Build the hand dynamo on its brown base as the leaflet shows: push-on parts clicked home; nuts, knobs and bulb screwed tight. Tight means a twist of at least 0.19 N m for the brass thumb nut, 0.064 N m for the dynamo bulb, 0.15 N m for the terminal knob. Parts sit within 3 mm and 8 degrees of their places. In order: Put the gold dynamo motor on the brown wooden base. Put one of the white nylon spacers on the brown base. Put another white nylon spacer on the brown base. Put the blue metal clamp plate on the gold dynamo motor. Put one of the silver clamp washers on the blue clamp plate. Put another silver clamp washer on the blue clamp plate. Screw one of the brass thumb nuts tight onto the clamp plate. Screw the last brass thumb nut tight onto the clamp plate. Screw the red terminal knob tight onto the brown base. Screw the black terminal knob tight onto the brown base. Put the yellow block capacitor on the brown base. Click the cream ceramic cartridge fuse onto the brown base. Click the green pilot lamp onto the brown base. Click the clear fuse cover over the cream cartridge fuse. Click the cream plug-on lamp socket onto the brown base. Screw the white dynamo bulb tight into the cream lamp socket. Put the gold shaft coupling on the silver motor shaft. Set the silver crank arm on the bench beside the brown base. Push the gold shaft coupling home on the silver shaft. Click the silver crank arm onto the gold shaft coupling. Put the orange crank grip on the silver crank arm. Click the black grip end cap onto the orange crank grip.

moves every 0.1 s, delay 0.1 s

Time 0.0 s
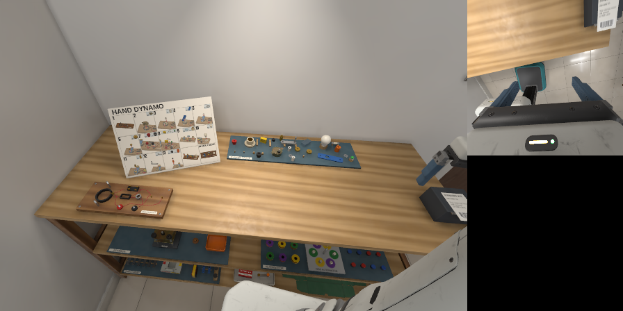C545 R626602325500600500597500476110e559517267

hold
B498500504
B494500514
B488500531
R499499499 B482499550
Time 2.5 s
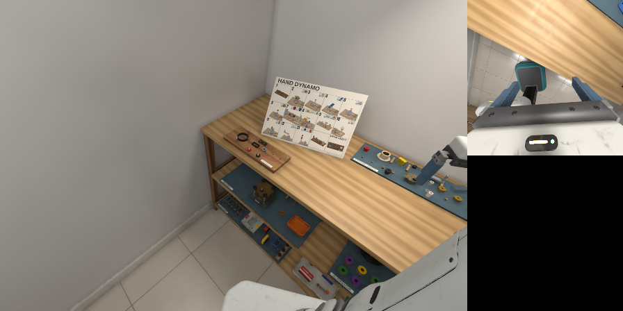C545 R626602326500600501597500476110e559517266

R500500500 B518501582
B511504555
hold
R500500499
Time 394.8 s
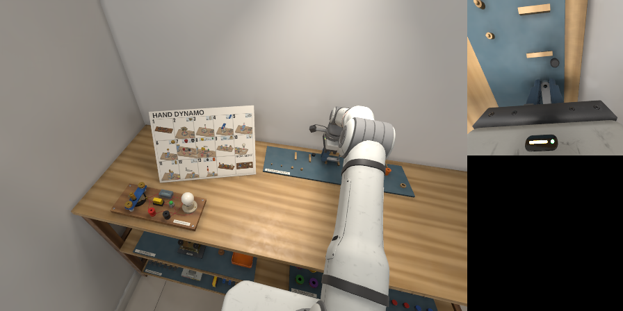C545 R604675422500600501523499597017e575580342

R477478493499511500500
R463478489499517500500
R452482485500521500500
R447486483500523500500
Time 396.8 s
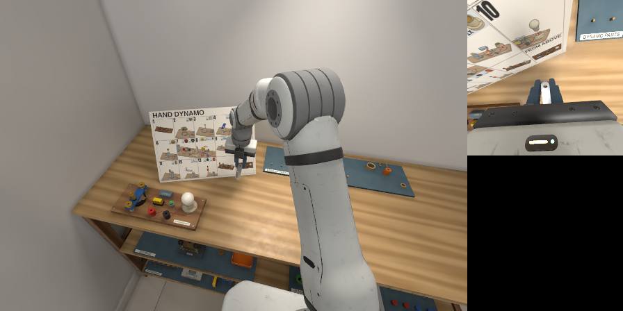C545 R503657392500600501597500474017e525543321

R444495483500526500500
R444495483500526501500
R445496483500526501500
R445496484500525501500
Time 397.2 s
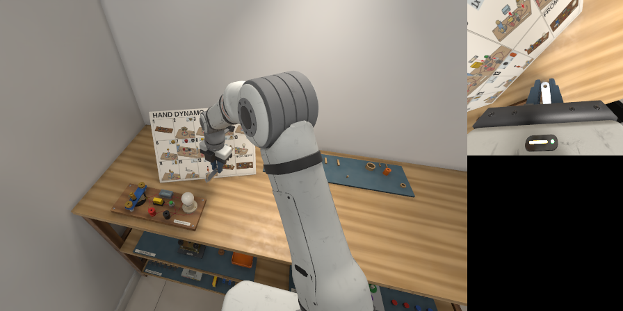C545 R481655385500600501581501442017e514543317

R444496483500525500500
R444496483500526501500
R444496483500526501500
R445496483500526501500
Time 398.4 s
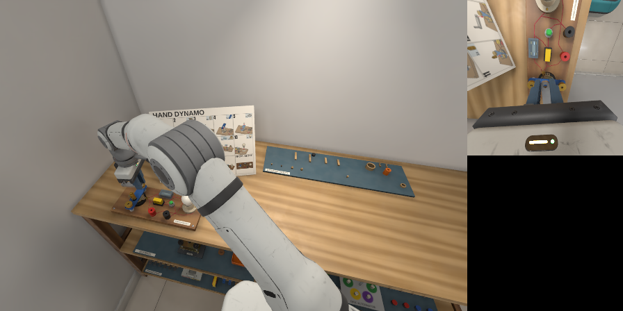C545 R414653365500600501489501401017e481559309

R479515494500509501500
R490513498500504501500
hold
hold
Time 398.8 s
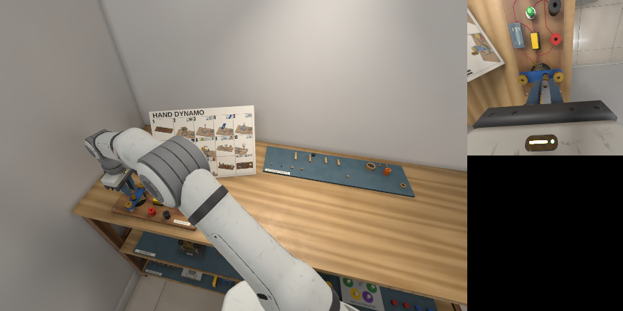C545 R406659363500600501477501403017e474568309

hold
hold
hold
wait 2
R501502499
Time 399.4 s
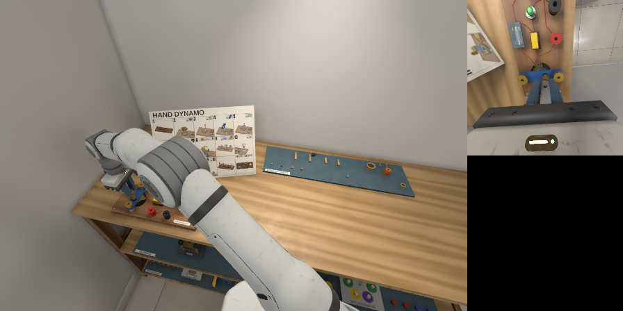C545 R406659363500600501477501403017e474568309

R501505499499500500500
R500506500
R500506501
R500507500
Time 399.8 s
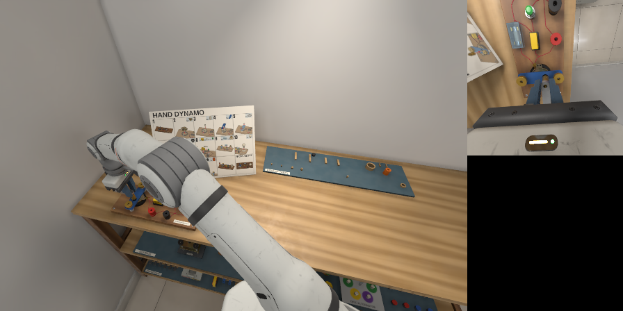C545 R406661363500600500477500403017e474569309

R500508499
hold
R500508500
hold
hold
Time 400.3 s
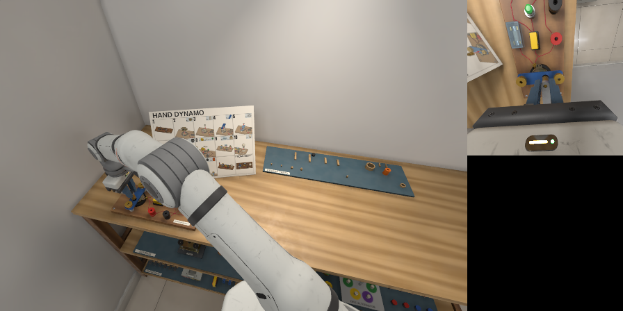C545 R405661363499600500477500403017e473569310

R500503500
R500499500
R500495500
R500492500
R500493499
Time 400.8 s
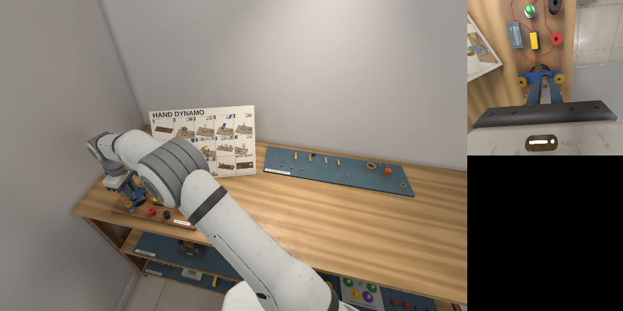C545 R406661363500600500477500403017e474569309

hold
R500499500
hold
hold
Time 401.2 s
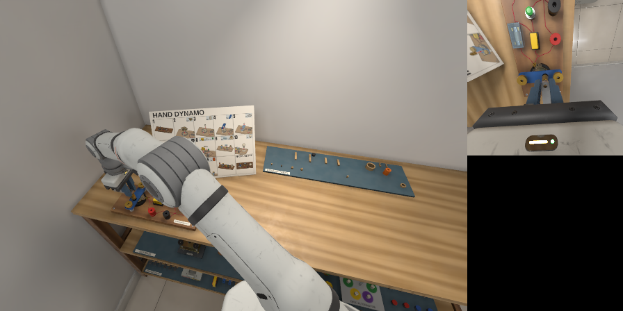C545 R406659363500600500477500403017e474568309

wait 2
R500503500
R500505500
R500506500
R500505500
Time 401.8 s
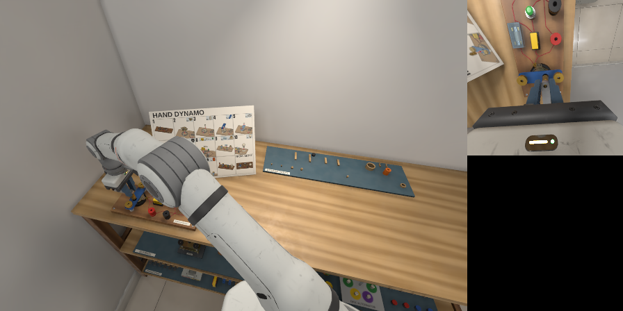C545 R406660363500600500477500403017e474568309

R500506500
R500507500
R500507500
hold
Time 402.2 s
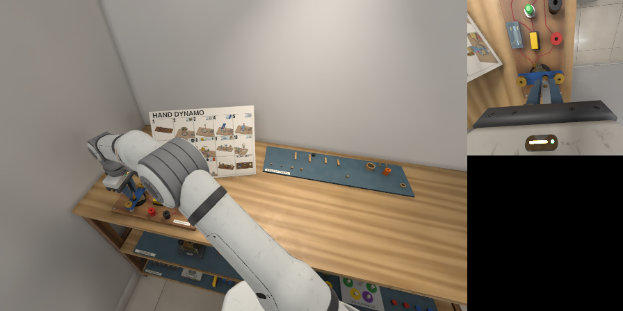C545 R405661363499600500477500403017e473569310

hold
R500503500
R500499500
R500495500
R500491500
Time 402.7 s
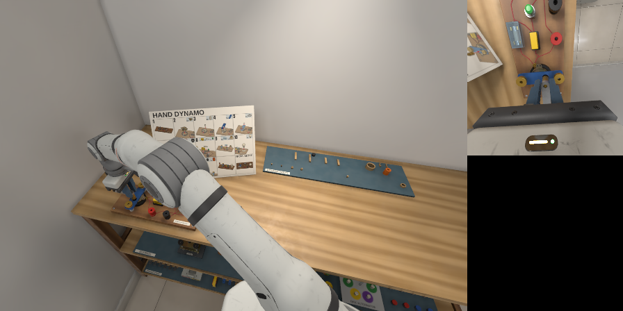C545 R406661363500600500477500403017e474569309

R500492500
hold
hold
hold
hold
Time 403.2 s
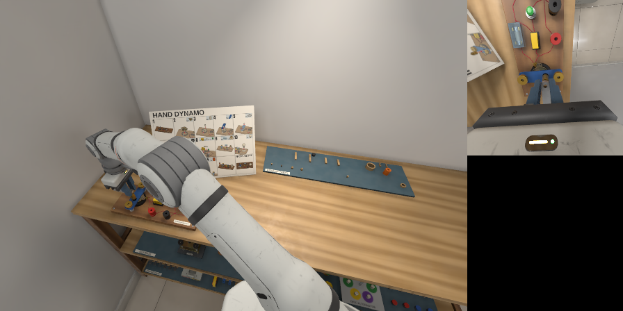C545 R406659363500600500477500403017e474568309

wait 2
R500502500
R499505499
R499506499
R499506499
R500507500
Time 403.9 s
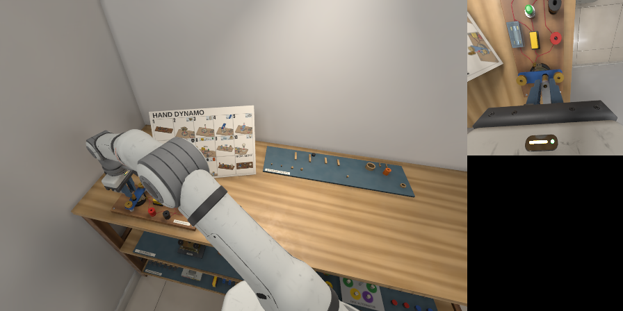C545 R405660363500600500477500403017e473569309

R500508500
hold
hold
hold
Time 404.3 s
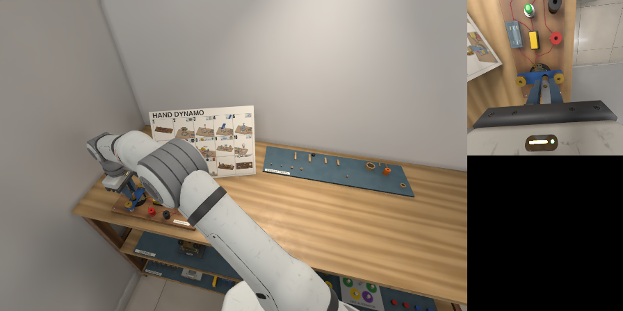C545 R405661363499600500477500403017e473570310

R500503500
R500499500
R500495500
R500492500
R500492500
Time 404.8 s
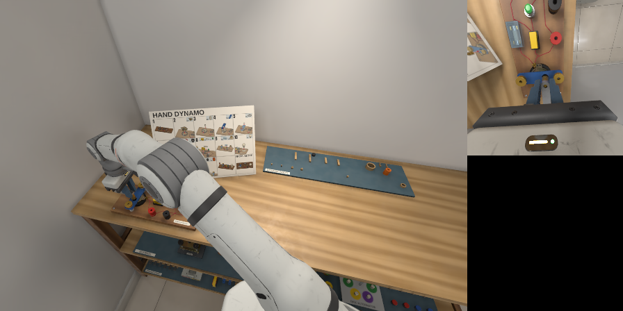C545 R406661363500600500477500403017e474569309

hold
hold
hold
hold
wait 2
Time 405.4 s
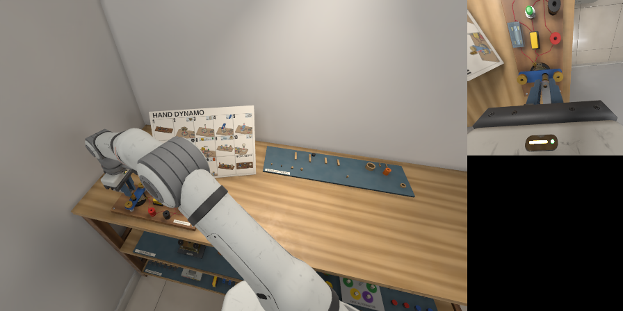C545 R405659363500600500477500403017e474568309

R501502500500500501500
R502504499
R501504500
R500503500
R500504500
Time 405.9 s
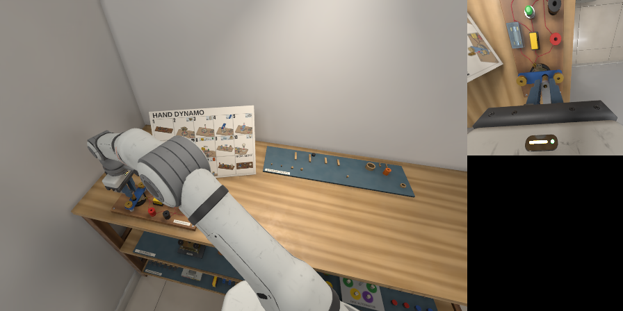C545 R406660363499600500477500403017e474568309

R500505500
R500506500
R500507500
hold
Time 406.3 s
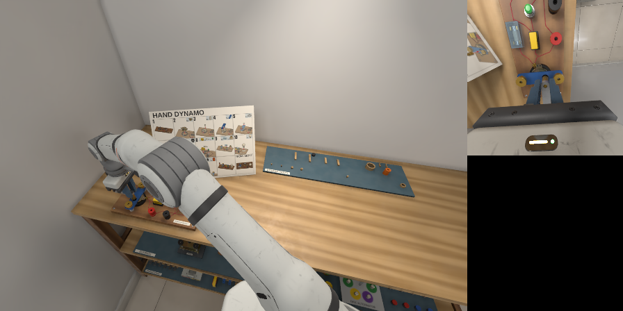C545 R405661363499600500477500403017e473569310

R500508500
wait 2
R500503500
R500499500
R500495500
R501492499
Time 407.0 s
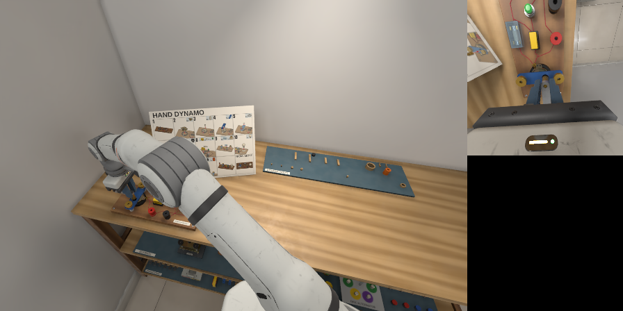C545 R406661363499600500477500403017e474568309

R501492499
hold
hold
hold
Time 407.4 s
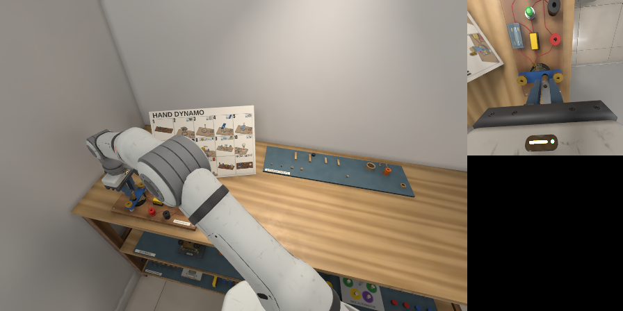C545 R406659363499600500477500403017e474567309

R500500500
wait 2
R499502501
R499504501
R499506501
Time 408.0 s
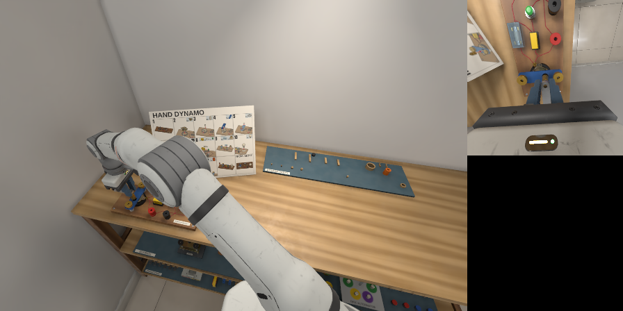C545 R406659363499600500477500403017e474568309

R500506500
R500507500
R500507500
R500508500
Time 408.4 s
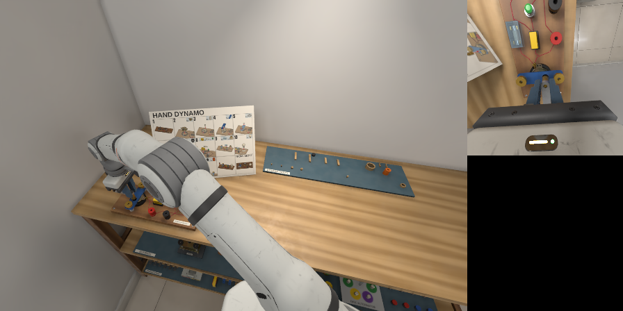C545 R405661363499600500477500403017e473569310

hold
hold
R500503500
R500499501
R500495500
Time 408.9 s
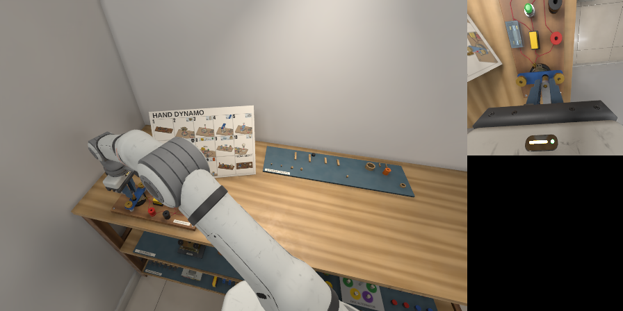C545 R405661363499600500477500403017e474569310

R500492500
R500493500
R500497500
hold
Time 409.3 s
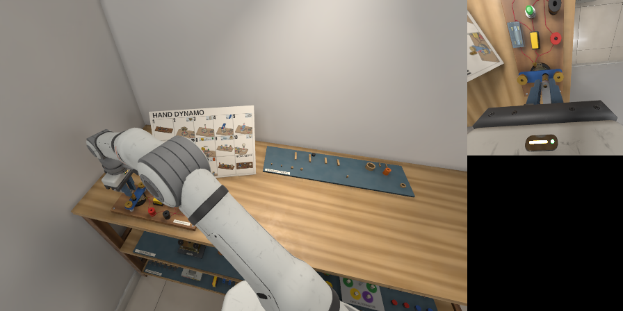C545 R406659363499600500477500403017e474568309

hold
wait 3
R500501499
R500503498
R500504498
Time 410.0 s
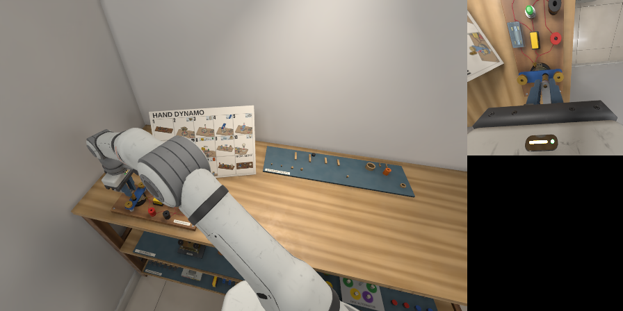C545 R406659363499600500477500403017e474568309

R500504499
R500504500
R500505500
R500506500
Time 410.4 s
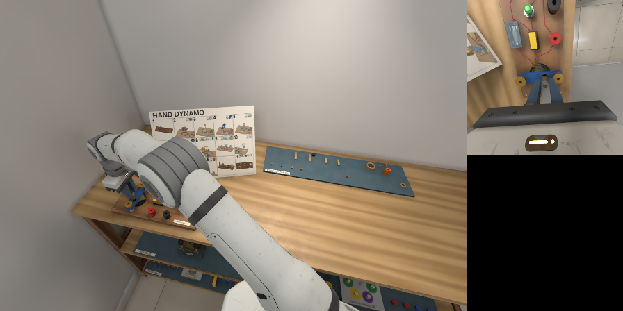C545 R406661363499600500477500403017e474568309

R500507499
hold
hold
R500503500
R500499500
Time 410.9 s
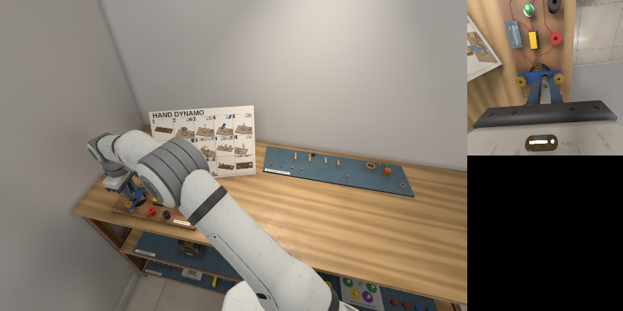C545 R405661363498600500477500403017e473569309

R500495500
R500492499
R500492499
hold
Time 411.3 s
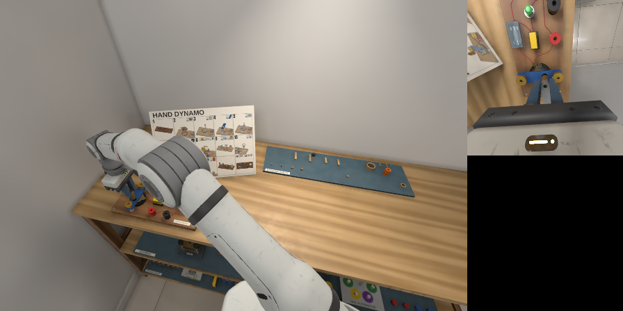C545 R405659363499600500477500403017e474568309

hold
hold
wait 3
R499502501
R499504501
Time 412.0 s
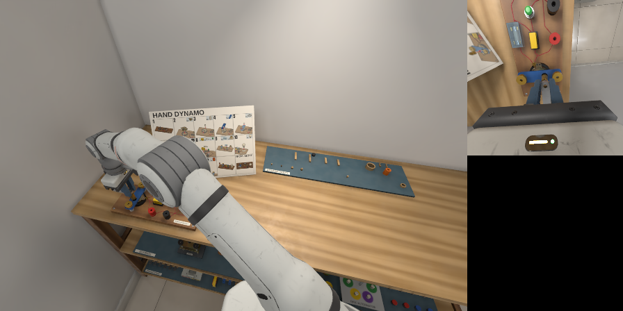C545 R405659363499600500477500403017e474567309

R499505501
R499504501
R500504500
R500505500
